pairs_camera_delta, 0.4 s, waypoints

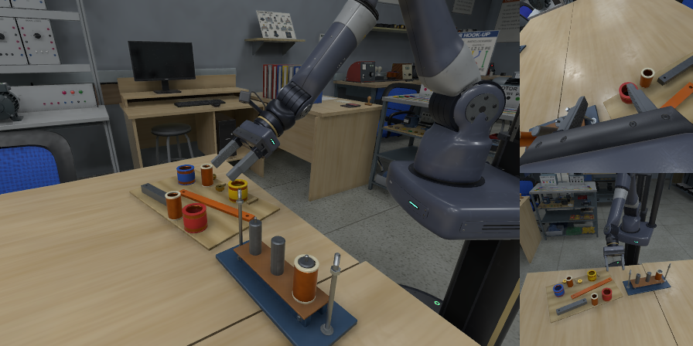R -77 -12 610, -71 69 -16, -51 -34 79, 75. Base. Camera 1160, 1 -92 -39

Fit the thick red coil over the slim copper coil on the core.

position x=-40 y=+45 z=+51 rotation rx=-0.3 ry=+4.2 rz=+2.3
